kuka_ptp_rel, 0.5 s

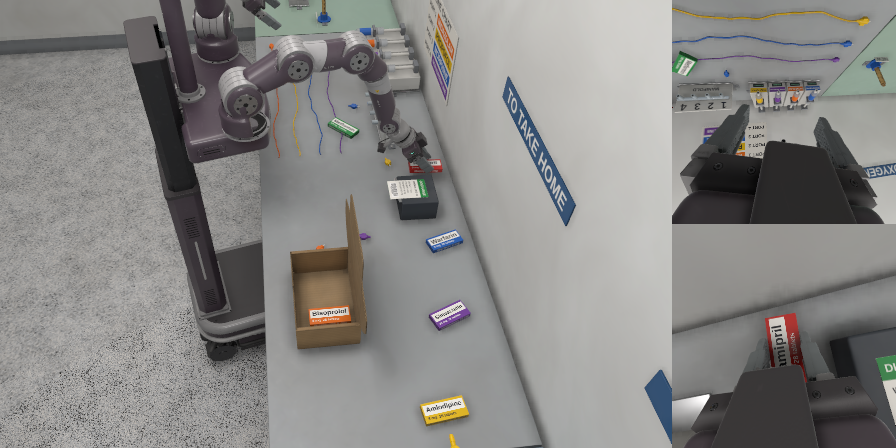R joints 1 63 18 81 22 -20 -8, 611 -231 907, 58 -14 -80, -28 -96 -3, 45. L joints 68 -3 37 127 91 39 9, 300 408 1135, 68 1 -73, 23 94 23, 94. Torso joints 849. Base. Camera -116 -1465 2186, 21 63 -75, 95 -32 0

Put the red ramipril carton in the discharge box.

R: PTP_REL {A1 8.65, A2 -18.99, A3 6.16, A4 16.78, A5 -40.32, A6 -1.67, A7 34.28}
R: GRIP(42.4)
L: PTP_REL {A1 -0.08, A2 0.04, A3 -0.01, A4 -0.05, A5 0.03, A6 -0.04, A7 0.05}
